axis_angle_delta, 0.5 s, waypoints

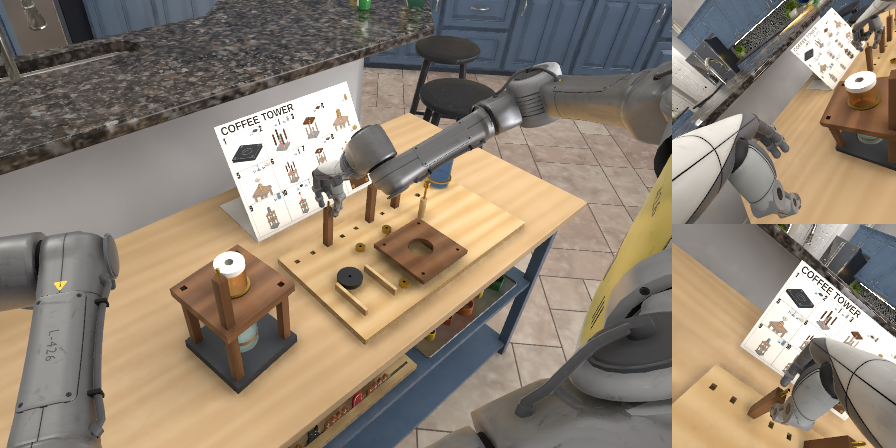R 683 -262 136, -1 0 -100, 97 -25 -1, 15, tips 15 29 135, 16 74 136, 7 47 80, -11 43 71. L 726 286 262, 0 0 -100, -77 64 0, 60, tips 12 -13 134, 26 -89 135, 7 -89 135, -11 -44 71. Base. Camera 186 463 836, 42 -64 -65, -83 -56 2

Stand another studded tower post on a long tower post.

right position: 0.0 0.0 -1.5; rotation: 0.25 -0.96 -0.08 0.2; gripper: 0.0; thumb: 0.2 0.9 0.0; index: 0.1 -1.0 0.0; middle: 0.0 0.0 0.0
left position: 0.0 0.0 0.0; rotation: -0.40 0.26 0.88 0.1; gripper: 6.0; thumb: 0.0 0.1 0.0; index: 0.0 -0.1 0.0; middle: 0.0 0.0 0.0; ring: 0.0 0.0 0.0
base: 0.0 0.0 0.0
